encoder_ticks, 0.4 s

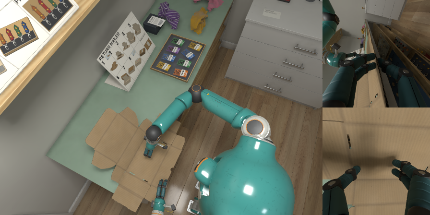R joints 76 38 -65 101 71 -88 -18, 453 -48 894, 12 6 -99, -6 100 5, 72, tips 0 -45 146, 12 44 146, -12 44 146. L joints -2 40 -17 119 103 -48 -67, 313 89 866, 24 -94 -23, -15 20 -97, 0, tips 0 8 142, 12 -9 144, -12 -6 143. Torso joints 484. Base. Camera 218 178 2032, 23 -37 -90, -90 -43 -5
2911,2481,1310,3193,2857,1045,1845,72,0,-45,146,12,44,146,-12,44,146,2029,2502,1854,3397,3216,1497,1284,0,0,8,142,12,-9,144,-12,-6,143,484,0,0,2048

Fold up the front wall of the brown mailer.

2917,2452,1292,3145,2843,1034,1859,105,0,-61,146,12,60,146,-12,61,146,2032,2510,1851,3408,3200,1503,1299,0,0,-1,138,12,-2,141,-12,1,140,484,0,0,2048
